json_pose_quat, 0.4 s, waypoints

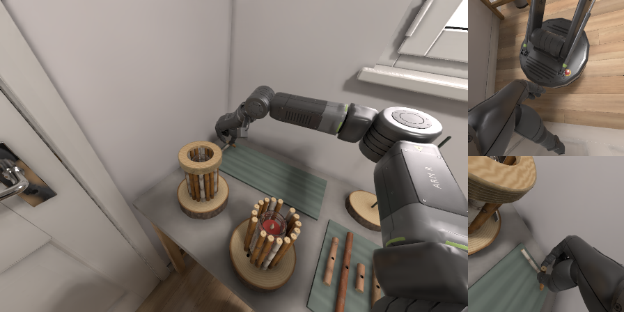R 630 -247 900, 21 -20 -96, 69 72 0, 2, tips 15 34 124, 16 58 125, 6 44 72, -10 40 64, -21 39 58. L 220 262 639, 16 45 -88, 38 79 48, 96, tips 15 12 123, 21 -106 124, 4 -106 125, -13 -107 122, -28 -104 102. Base. Head -24 32. Camera 158 -37 1271, 67 -35 -65, -40 -91 7
{"right": {"position": [0.630, -0.247, 0.900], "rotation": [0.134, 0.367, 0.919, -0.053], "gripper": 0.002, "thumb": [0.015, 0.034, 0.124], "index": [0.016, 0.058, 0.125], "middle": [0.006, 0.044, 0.072], "ring": [-0.010, 0.040, 0.064], "little": [-0.021, 0.039, 0.058]}, "left": {"position": [0.220, 0.262, 0.639], "rotation": [0.031, 0.207, 0.946, 0.247], "gripper": 0.096, "thumb": [0.015, 0.012, 0.123], "index": [0.021, -0.106, 0.124], "middle": [0.004, -0.106, 0.125], "ring": [-0.013, -0.107, 0.122], "little": [-0.028, -0.104, 0.102]}, "base": [0.000, 0.000, 0.000], "head": [-0.423, 0.558]}

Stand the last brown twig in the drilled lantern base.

{"right": {"position": [0.636, -0.258, 0.912], "rotation": [0.238, 0.343, 0.904, -0.092], "gripper": 0.000, "thumb": [0.015, 0.036, 0.124], "index": [0.016, 0.055, 0.125]}}
